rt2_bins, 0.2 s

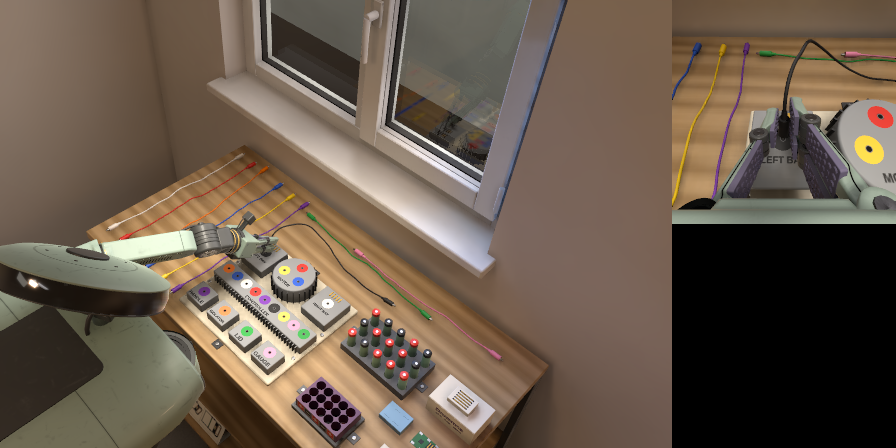R 726 287 862, 79 0 -61, 0 -100 0, 12. Base. Camera -35 -651 2170, 52 47 -71, 70 -71 4

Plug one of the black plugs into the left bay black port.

0 124 128 129 128 128 128 235 128 128 128
